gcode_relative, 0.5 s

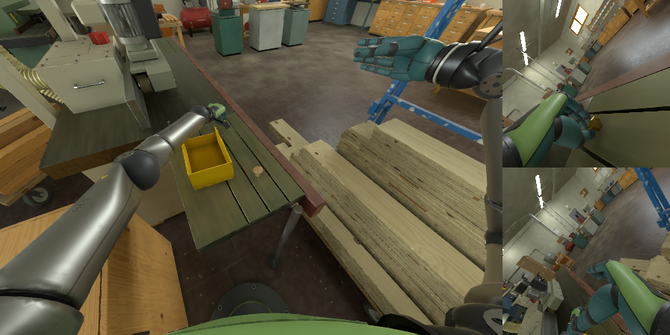R 540 -279 406, 51 85 -11, 84 -52 -11, 96, tips 15 -12 123, 21 106 124, 4 106 125, -13 107 122, -28 104 102. L 865 88 22, 44 1 -90, -81 44 -39, 6, tips 15 -34 125, 21 -56 126, 4 -54 126, -12 -51 121, -28 -54 109. Camera 127 -6 517, 64 -5 -76, -8 -100 0

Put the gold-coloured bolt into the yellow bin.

T2 G91 G1 X-3.2 Y0.6 Z26.2 A0.1 B-0.4 C0.0 S0.0
T2 M100 (thumb) 0.9 -9.9 -2.7
T2 M100 (index) -0.9 4.3 -1.5
T2 M100 (middle) -0.1 2.6 -0.8
T2 M100 (ring) 0.0 -3.3 0.1
T2 M100 (little) 0.8 -2.3 0.0
